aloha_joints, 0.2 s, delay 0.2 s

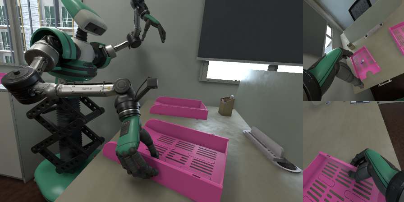R joints 47 55 -27 79 25 -75 127, 640 -537 42, 63 7 -77, -19 -95 -24, 17, tips 15 28 124, 21 60 125, 4 59 125, -13 58 122, -28 61 109. L joints 132 25 -73 90 82 -103 63, 512 31 428, 0 0 -100, -100 0 0, 96, tips 15 12 123, 21 -106 124, 4 -106 125, -13 -107 122, -28 -104 102. Torso joints 166. Camera 671 -852 287, -15 96 -24, 98 17 7
[2.296, 0.439, -1.277, 1.579, 1.435, -1.801, 1.105, 1.00, 0.015, 0.012, 0.123, 0.021, -0.106, 0.124, 0.004, -0.106, 0.125, -0.013, -0.107, 0.122, -0.028, -0.104, 0.102, 0.828, 0.964, -0.478, 1.374, 0.437, -1.303, 2.218, 0.17, 0.015, 0.028, 0.124, 0.021, 0.060, 0.125, 0.004, 0.059, 0.125, -0.013, 0.058, 0.122, -0.028, 0.061, 0.109, 0.166]

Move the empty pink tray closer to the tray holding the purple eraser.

[2.296, 0.439, -1.277, 1.579, 1.435, -1.801, 1.105, 1.00, 0.015, 0.012, 0.123, 0.021, -0.106, 0.124, 0.004, -0.106, 0.125, -0.013, -0.107, 0.122, -0.028, -0.104, 0.102, 0.828, 0.964, -0.478, 1.375, 0.437, -1.303, 2.218, 0.11, 0.015, 0.027, 0.124, 0.021, 0.054, 0.125, 0.004, 0.051, 0.125, -0.013, 0.056, 0.121, -0.027, 0.053, 0.109, 0.166]
